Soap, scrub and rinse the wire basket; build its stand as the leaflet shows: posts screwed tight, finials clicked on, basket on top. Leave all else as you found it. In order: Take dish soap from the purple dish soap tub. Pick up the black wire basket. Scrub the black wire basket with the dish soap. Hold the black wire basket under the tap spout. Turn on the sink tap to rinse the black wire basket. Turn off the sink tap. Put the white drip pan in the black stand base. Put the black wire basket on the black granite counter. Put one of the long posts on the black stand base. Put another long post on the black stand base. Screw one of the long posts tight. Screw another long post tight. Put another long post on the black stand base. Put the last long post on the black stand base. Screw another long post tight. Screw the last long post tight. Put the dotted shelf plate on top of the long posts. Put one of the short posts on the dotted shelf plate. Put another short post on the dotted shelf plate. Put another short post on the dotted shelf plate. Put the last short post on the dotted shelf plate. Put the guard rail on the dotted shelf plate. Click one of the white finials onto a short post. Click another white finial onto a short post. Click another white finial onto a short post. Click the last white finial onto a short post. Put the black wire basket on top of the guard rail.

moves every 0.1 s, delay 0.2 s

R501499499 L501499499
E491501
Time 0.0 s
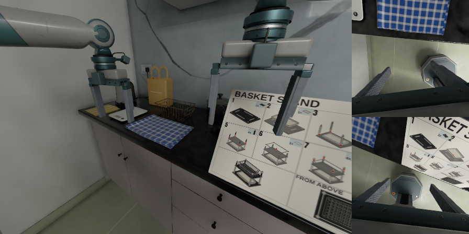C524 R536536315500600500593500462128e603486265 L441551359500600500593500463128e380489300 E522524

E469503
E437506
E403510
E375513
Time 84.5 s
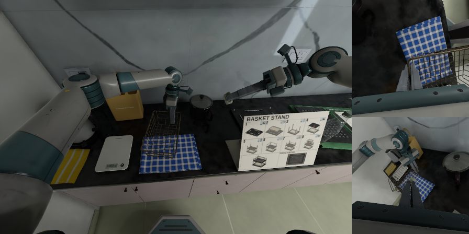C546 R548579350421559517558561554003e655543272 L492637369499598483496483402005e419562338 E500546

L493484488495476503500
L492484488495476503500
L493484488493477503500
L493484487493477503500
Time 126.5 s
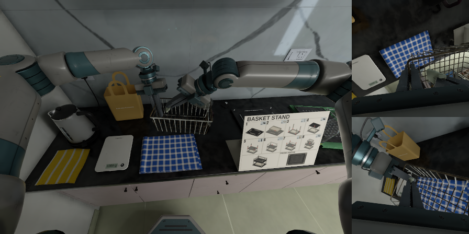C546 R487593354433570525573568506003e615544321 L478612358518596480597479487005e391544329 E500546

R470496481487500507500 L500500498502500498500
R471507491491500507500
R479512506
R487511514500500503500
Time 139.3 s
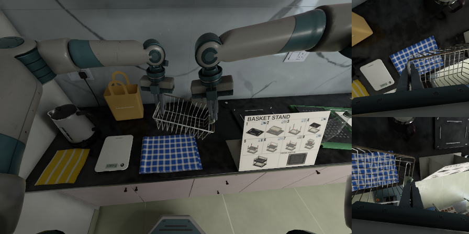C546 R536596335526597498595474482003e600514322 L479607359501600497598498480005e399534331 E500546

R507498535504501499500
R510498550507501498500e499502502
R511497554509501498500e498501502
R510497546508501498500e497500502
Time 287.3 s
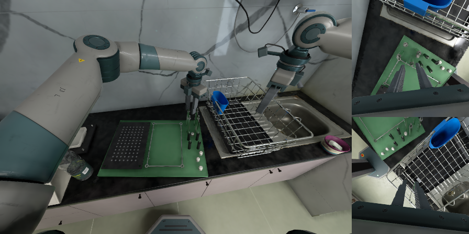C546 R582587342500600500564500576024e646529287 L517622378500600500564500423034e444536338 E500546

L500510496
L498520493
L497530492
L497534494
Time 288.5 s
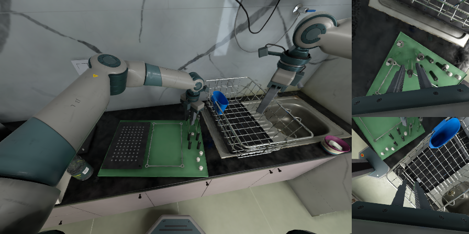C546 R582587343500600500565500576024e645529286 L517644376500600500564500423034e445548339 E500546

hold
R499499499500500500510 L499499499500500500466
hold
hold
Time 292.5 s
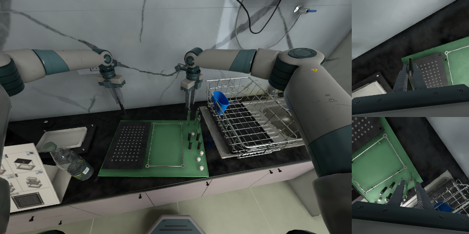C546 R518622390500600500565500576034e583542335 L413626399500600500598500482016e380538322 E500546

hold
hold
hold
hold
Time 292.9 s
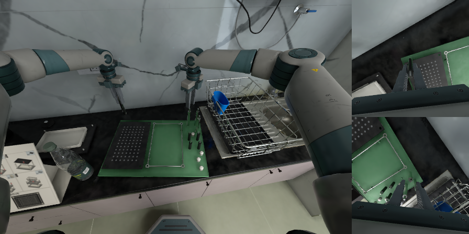C546 R518623390500600500565500576034e583543335 L413626399500600500598500482016e380538322 E500546

R501513499
R502528500
R502541500
R502546499
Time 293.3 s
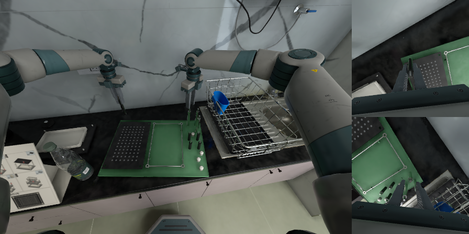C546 R518626391500600500565500576034e583545336 L413625399500600500598500482016e381538322 E500546

R501543499e492526503
R501538498e494522501
R501525498
hold
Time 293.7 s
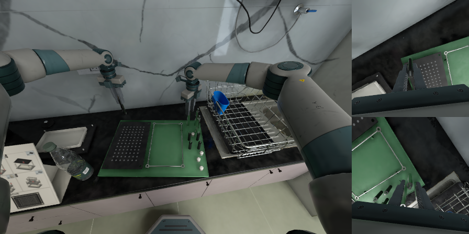C546 R519641390500600500565500576034e582553336 L413626399500600500598500482016e380538322 E500546

R501504499
hold
hold
hold
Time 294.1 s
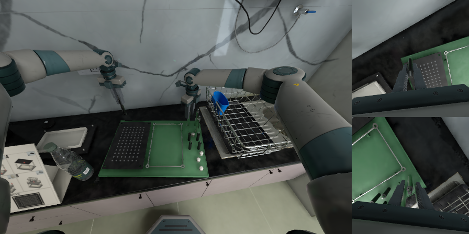C546 R519645391500600500565500576034e582556336 L413626399500600500598500482016e380538322 E500546

R501498498500500500466
hold
hold
hold
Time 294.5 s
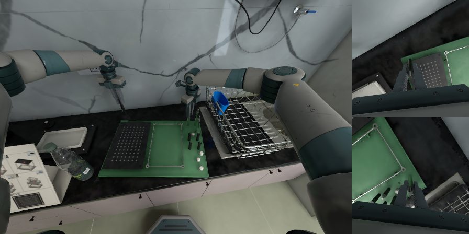C546 R519645390500600500565500576017e582556336 L413626399500600500598500482016e380538322 E500546

R501499499
hold
R501491499500499500500
R501477499500498500500
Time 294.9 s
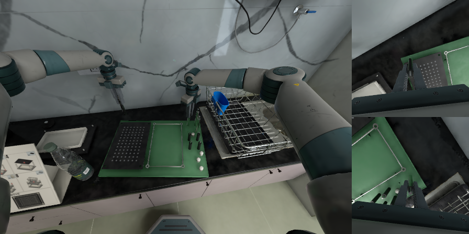C546 R519645390500600500565500576016e582556336 L413626399500600500598500482016e380538322 E500546

R501463499500493500500
R501455499500486500500
R497455497500480500500e497478500
R492461496500477500500e492479501
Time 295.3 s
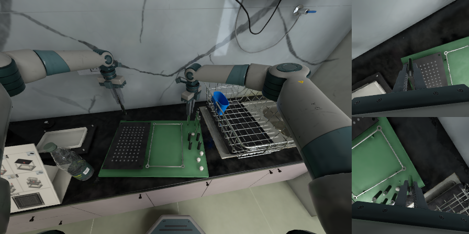C546 R519636390500600500560500580016e583551336 L413626399500600500598500482016e380538322 E500546

R485471493500476500500
R477482491500476500500
R470491489500477500500
R465497487500477500500
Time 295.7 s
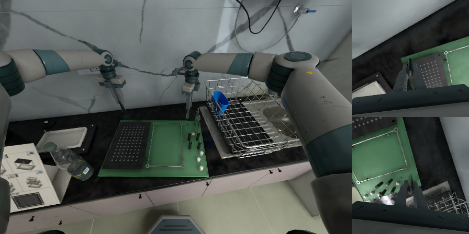C546 R514625389500600500537500593016e581544336 L413626399500600500598500482016e380538322 E500546

R462500486500476500500
R462501486500476500500
R462502486500476500500
R462501486500476501500e470502503
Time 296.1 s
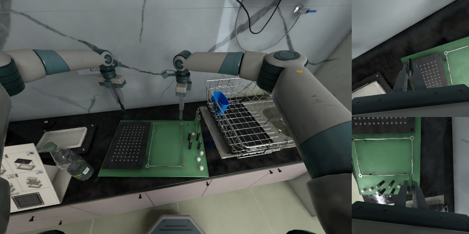C546 R502624385501600500510500599016e573545338 L413626399500600500598500482016e381538322 E500546

R462501486500477501500e468504503
R462501486501477501500e469502502
R466501487501479500500
R472501489501482500500
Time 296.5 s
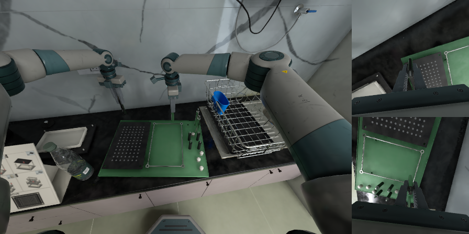C546 R490625381500600500483500599016e563545339 L413626399500600500598500482016e381538322 E500546

R481500492500487500500
R489500495
hold
hold
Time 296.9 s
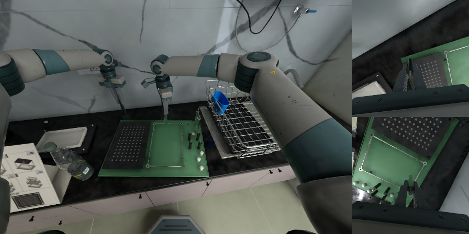C546 R482626379501600500467500594016e557546339 L414626399500600500598500482016e381538322 E500546

hold
hold
B499504505
B497516518
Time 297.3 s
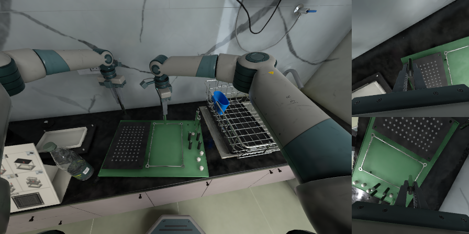C546 R481626379500600500466500594016e556546339 L413626399500600500598500482016e381538322 E500546

B493531535
B490543549
B488548556
B488547554
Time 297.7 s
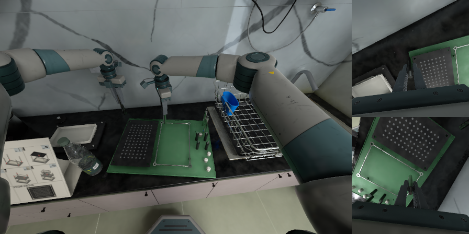C546 R480626378499600500466500594016e553546338 L412625399499600500598501482016e378538321 E500546

B491537543
B495521525
B498510513
B500514518
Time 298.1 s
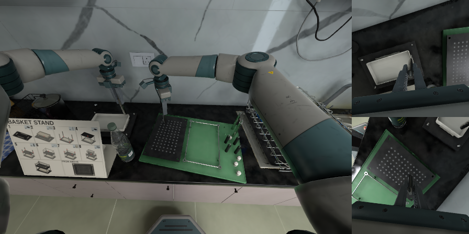C546 R483626379502600500466500594016e561546340 L416626399502600500598498482016e385538323 E500546

B500528533
B499543547
B499550555
B499550554
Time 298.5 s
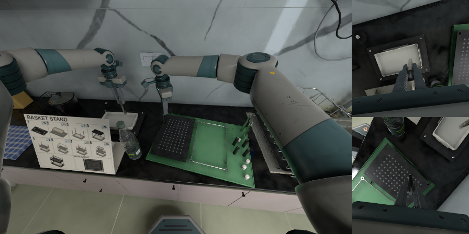C546 R479626379498600500467500594016e551546338 L412625399498600500598502482016e376538321 E500546

B499540544
B499525527
hold
hold
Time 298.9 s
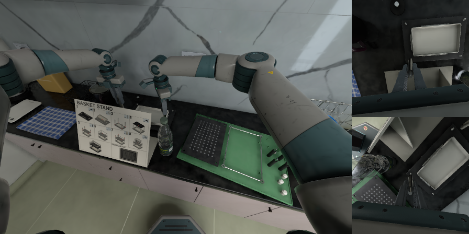C546 R484626378502600500466501594016e562546339 L416626399502600500598498482016e385538322 E500546

hold
hold
hold
hold
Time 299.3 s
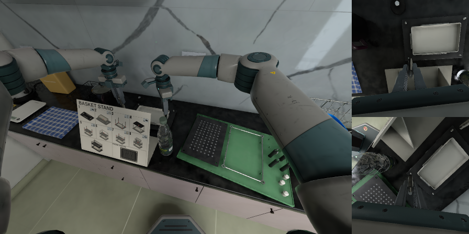C546 R481626379499600500467500594016e554546339 L413625399499600500598501482016e379538322 E500546

hold
hold
hold
hold
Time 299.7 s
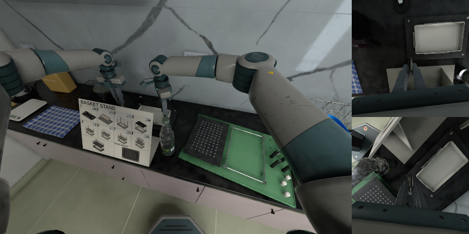C546 R482626379501600500466500594016e557546339 L414626399501600500598499482016e381538322 E500546

hold
hold
hold
R503507499 L501507497
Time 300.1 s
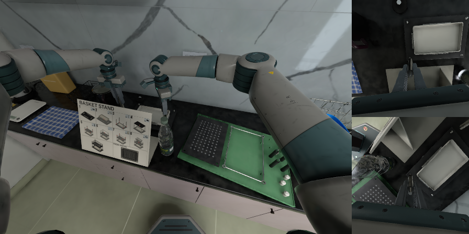C546 R481626379500600500466500594016e556546339 L413626399500600500598500482016e381538322 E500546

R505517499 L500516497
R505526500 L499525496
R504529500 L497528496
R503526500 L497525496
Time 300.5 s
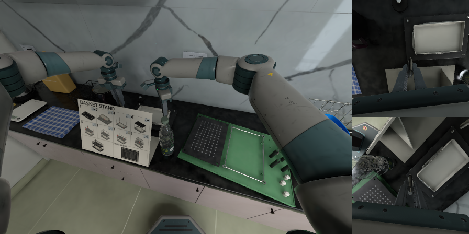C546 R482630379500600500466500594016e556549339 L413630399500600500598500482016e380541323 E500546

R503521499 L498521496
R503513499 L500512497
hold
hold
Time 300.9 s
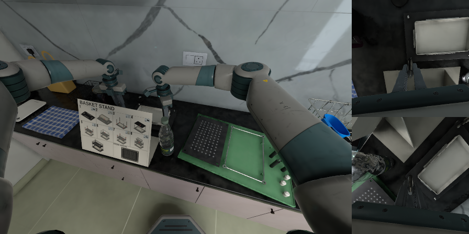C546 R483638379500600500466500594016e557554339 L412638398500600500598500482016e380545322 E500546

R501499498
hold
hold
R501499499 L501499499
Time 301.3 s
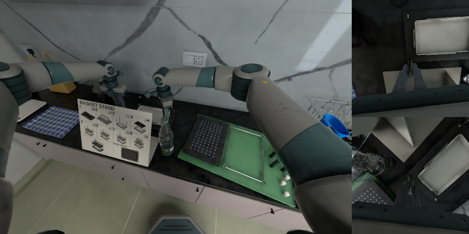C546 R483639379500600500466500594016e557555339 L412639398500600500598500482016e380545322 E500546

R501501499 L502501500
R502503499 L502503500
R501506499 L502506499
R501507499 L501507499
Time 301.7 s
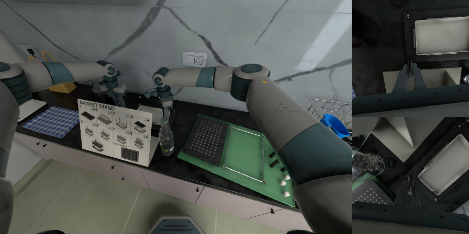C546 R483639379500600500466500594016e557555339 L412639398500600500598500482016e380546323 E500546

R501507499 L501506498e505504503
L501507499
hold
hold
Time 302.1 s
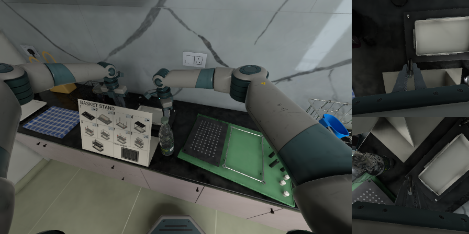C546 R483641380500600501466499594016e556556340 L412640399500600501598500482016e380546324 E500546

hold
hold
hold
R501504499 L501503498
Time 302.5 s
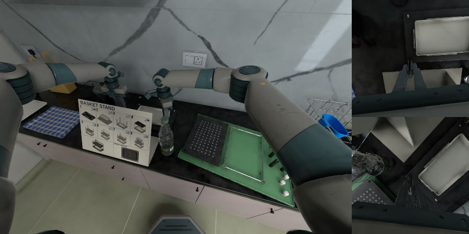C546 R482640380500600500466500594016e556556340 L412640400500600500598500482016e381547325 E500546

R501501499 L501501498
R501500499 L500500498
R502500499
R502500499
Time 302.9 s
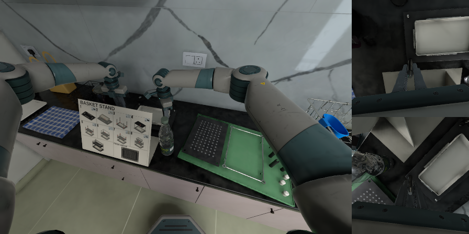C546 R483640380501600500466500594016e556556340 L412641399500600500598500482016e381546324 E500546

hold
R502503499e497501500 L501500498
R502506499 L501504499
R501507499 L501505499
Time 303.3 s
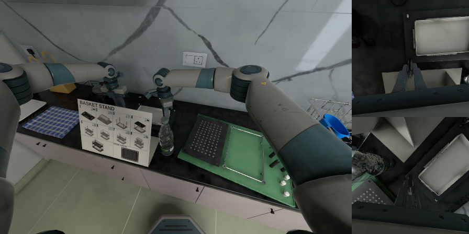C546 R483640379500600500466500594016e557556339 L412640398501600500598499482016e380546323 E500546

hold
hold
hold
R502504499
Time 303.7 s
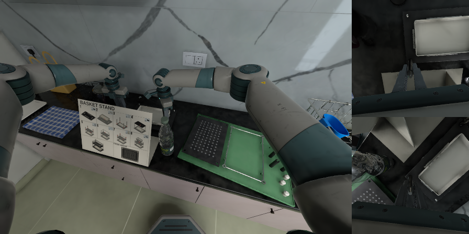C546 R483640380500600500466500594016e556555340 L412642399500600500598500482017e381547324 E500546

R502501499
R502500499
hold
R501500500
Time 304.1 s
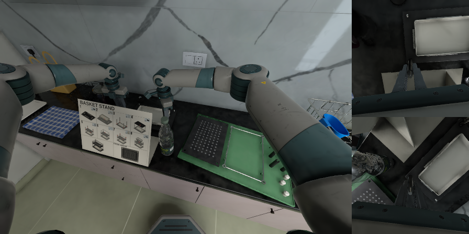C546 R483640380500600500466500594016e556555340 L413642399500600500598500482017e381547324 E500546

hold
hold
R499499499
R499499498
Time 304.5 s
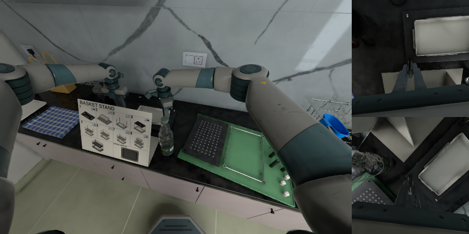C546 R483640380500600500466500594016e556555339 L412642398500600500598500482017e380547323 E500546

R500499498
hold
R501499498
R502499498
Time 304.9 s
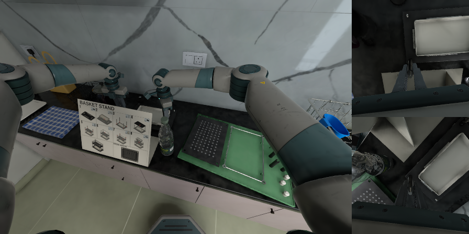C546 R483641379501600500466500594016e556555339 L412642398500600500598500482017e380547323 E500546

hold
R502499499
R501499500
hold
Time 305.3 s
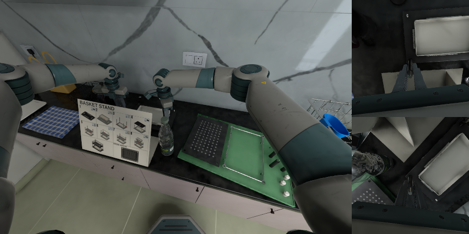C546 R483641379500600500466500594016e556555339 L412642398500600500598500482017e380547323 E500546

R500499500
hold
hold
R500502498
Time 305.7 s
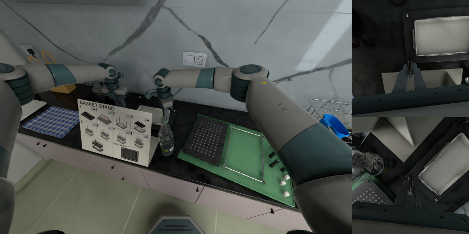C546 R483641379500600500466500594016e556555339 L412642398500600500598500482017e380547323 E500546

R501505498
hold
R501503499
hold
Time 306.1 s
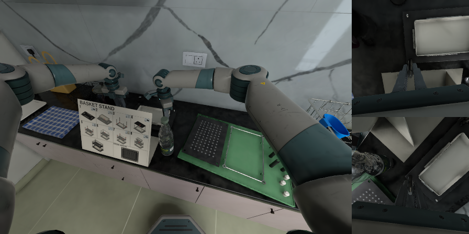C546 R483642379500600500466500594016e556556339 L412642398500600500598500482017e380547323 E500546

hold
R500500499500522500500 L500500499500523500500
R501500499500545500500e497500500 L500500499500545500500e503505502
R501500499500563500500 L500500499500563500500
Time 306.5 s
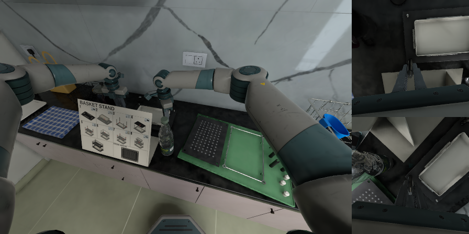C546 R483642379500600500470500595016e556556339 L412642398500600500598500478017e380547323 E500546

R501500498500570500500e497498500 L500500499500569500500
R500500498500571500500 L500500499501572500500
R500500498500571500500 L500500498501572500500
R500500498500571500500e497499500 L500500498501572500500e501508502
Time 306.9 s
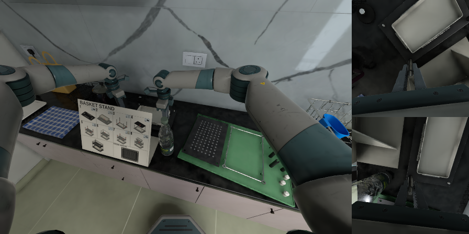C546 R483642379500600500543500590016e556556339 L413642398500600500557500418017e380549323 E500546

R500500498501571500500 L500500498501572500500
R500500498501571500500 L500500499501572500500e502505501
R500500498500572500500e496498500 L500500499501572500500
R500500498500572500500 L499500499501572500500
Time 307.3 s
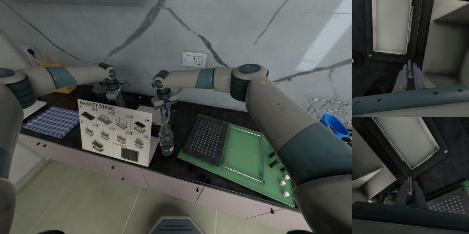C546 R483642379500600500595500532016e556555339 L413642398500600500480500402017e379550323 E500546

R500500499500571500500 L499500499501572500500
R500500499500571500500e496499500 L499500499501572500500
R500500499500571500500 L499500499501572500500e500508501
R500500499501571500500 L499500499501572500500
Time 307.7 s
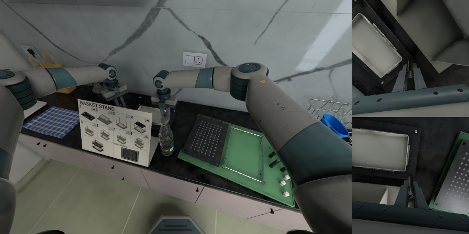C546 R482642379500600500588500453016e555554339 L413642398500600499415500447017e379552322 E500546

R500500499500571500500 L499500499501569500500e501504501
R500500499500571500500 L499500500501550500500
R500500499500568500500 L500500500501528500500
R500500499500549500500e495499500 Le503503503
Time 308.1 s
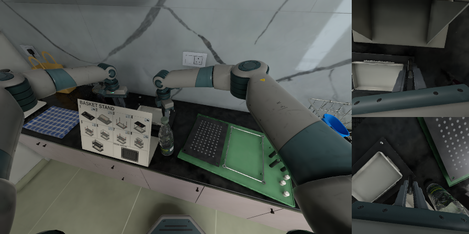C546 R482642379500600500527500404016e555552339 L412642398500600500402500520017e378552322 E500546

R500500499500527500500
R500500499500510500500
hold
hold
